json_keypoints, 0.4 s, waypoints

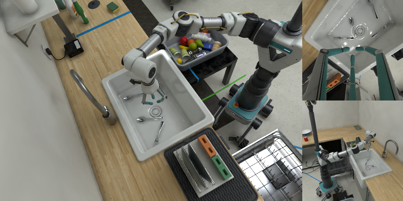R 683 -328 326, -1 0 -100, -100 5 1, 24, tips 0 -18 200, 16 9 200, -16 9 199. Base. Camera 950 82 1285, -24 -39 -89, -67 73 -14
{"arm": {"points": [683.8, -328.0, 446.4, 705.0, -329.3, 326.3, 661.2, -327.0, 326.5], "thumb": [0.0, -18.3, 199.9], "index": [15.8, 9.0, 199.7], "middle": [-15.9, 9.3, 199.3]}, "base": [0.0, 0.0, 0.000]}

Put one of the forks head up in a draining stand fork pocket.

{"arm": {"points": [684.2, -328.0, 340.5, 704.7, -328.7, 220.2, 660.9, -326.4, 220.7], "thumb": [0.0, -18.2, 200.0], "index": [16.2, 9.3, 199.8], "middle": [-15.8, 9.3, 199.4]}, "base": [0.0, 0.1, 0.000]}
